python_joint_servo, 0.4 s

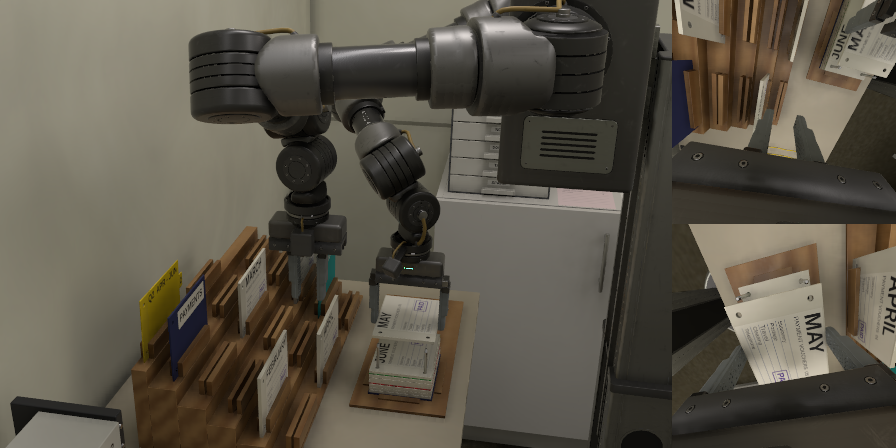R joints 69 -8 -120 110 -72 -29 -63, 270 -9 116, 1 0 -100, 100 2 1, 104. L joints 90 18 -115 118 -67 -12 99, 407 137 227, 0 0 -100, -100 -2 0, 29. Torso joints 934. Base. Camera 101 1290 830, 21 -90 -38, -98 -22 0
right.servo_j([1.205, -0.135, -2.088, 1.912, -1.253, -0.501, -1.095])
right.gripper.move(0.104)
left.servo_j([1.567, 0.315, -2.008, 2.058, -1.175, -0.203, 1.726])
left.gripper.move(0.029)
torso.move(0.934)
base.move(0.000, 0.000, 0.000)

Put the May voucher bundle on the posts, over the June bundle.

right.servo_j([1.191, -0.166, -2.084, 1.856, -1.245, -0.489, -1.119])
right.gripper.move(0.096)
left.servo_j([1.567, 0.312, -2.007, 2.056, -1.176, -0.201, 1.727])
base.move(0.000, 0.000, -0.001)
